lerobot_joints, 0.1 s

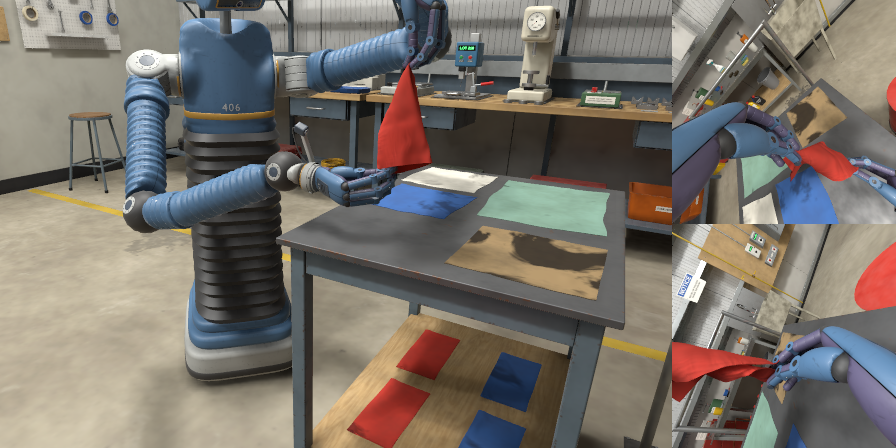R joints 56 4 -45 84 -153 27 -57, 885 268 921, 17 97 20, 93 -10 -34, 0, tips 15 34 144, 25 46 143, 6 46 143, -11 42 137. L joints 114 37 -81 78 63 -108 80, 887 300 1133, -4 -5 -100, -67 -74 6, 0, tips 15 -33 144, 23 -48 142, 6 -47 143, -11 -42 138. Torso joints 237. Camera 1753 -79 1141, -91 25 -34, 26 97 2
{"right_j1.pos": 55.8, "right_j2.pos": 3.8, "right_j3.pos": -45.5, "right_j4.pos": 84.0, "right_j5.pos": -153.1, "right_j6.pos": 27.3, "right_j7.pos": -57.4, "right_grip.pos": 0, "right_thumb_x.pos": 14.8, "right_thumb_y.pos": 34.2, "right_thumb_z.pos": 143.6, "right_index_x.pos": 24.5, "right_index_y.pos": 45.8, "right_index_z.pos": 143.4, "right_middle_x.pos": 5.9, "right_middle_y.pos": 46.3, "right_middle_z.pos": 142.7, "right_ring_x.pos": -10.5, "right_ring_y.pos": 41.9, "right_ring_z.pos": 137.4, "left_j1.pos": 113.7, "left_j2.pos": 36.6, "left_j3.pos": -81.3, "left_j4.pos": 78.2, "left_j5.pos": 63.3, "left_j6.pos": -107.5, "left_j7.pos": 80.5, "left_grip.pos": 0, "left_thumb_x.pos": 14.9, "left_thumb_y.pos": -33.1, "left_thumb_z.pos": 143.7, "left_index_x.pos": 23.2, "left_index_y.pos": -48.2, "left_index_z.pos": 141.9, "left_middle_x.pos": 5.9, "left_middle_y.pos": -47.0, "left_middle_z.pos": 142.8, "left_ring_x.pos": -10.6, "left_ring_y.pos": -42.1, "left_ring_z.pos": 137.6, "t1.pos": 236.5}

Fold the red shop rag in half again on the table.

{"right_j1.pos": 56.7, "right_j2.pos": 4.7, "right_j3.pos": -46.3, "right_j4.pos": 84.5, "right_j5.pos": -152.0, "right_j6.pos": 28.0, "right_j7.pos": -57.8, "right_grip.pos": 0, "right_thumb_x.pos": 15.7, "right_thumb_y.pos": 43.8, "right_thumb_z.pos": 142.8, "right_index_x.pos": 22.2, "right_index_y.pos": 39.1, "right_index_z.pos": 140.4, "right_middle_x.pos": 5.7, "right_middle_y.pos": 43.5, "right_middle_z.pos": 141.2, "right_ring_x.pos": -10.5, "right_ring_y.pos": 41.8, "right_ring_z.pos": 137.4, "left_j1.pos": 113.5, "left_j2.pos": 36.9, "left_j3.pos": -81.0, "left_j4.pos": 78.4, "left_j5.pos": 63.5, "left_j6.pos": -107.0, "left_j7.pos": 80.3, "left_grip.pos": 0, "left_thumb_x.pos": 15.4, "left_thumb_y.pos": -42.6, "left_thumb_z.pos": 143.0, "left_index_x.pos": 22.4, "left_index_y.pos": -43.8, "left_index_z.pos": 139.5, "left_middle_x.pos": 5.5, "left_middle_y.pos": -43.0, "left_middle_z.pos": 140.4, "left_ring_x.pos": -10.6, "left_ring_y.pos": -42.7, "left_ring_z.pos": 137.6, "t1.pos": 236.6}
